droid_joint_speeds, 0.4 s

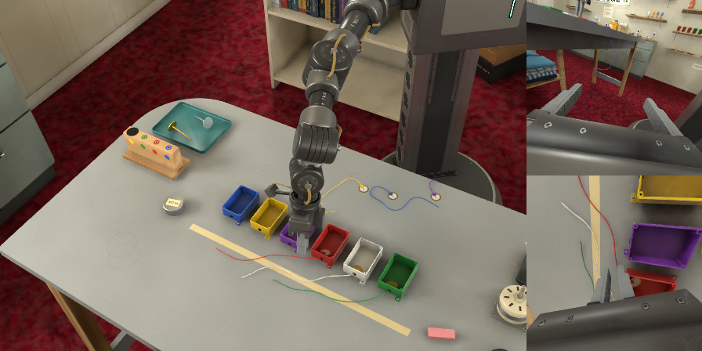R joints 94 36 -110 31 -71 12 18, 679 -557 904, 20 -10 -97, -92 32 -22, 14. L joints 52 38 -99 69 -8 60 -142, 474 137 744, -14 -98 -13, -99 14 -3, 110. Torso joints 698. Camera 1514 -609 2062, -68 -2 -73, 7 99 -8

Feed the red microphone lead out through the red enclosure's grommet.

[-0.09, -0.37, -1.34, -0.47, 0.50, 1.33, 0.59, 0.87, 0.01, 0.01, 0.00, 0.02, 0.00, -0.01, 0.01, 0.00, -0.005]
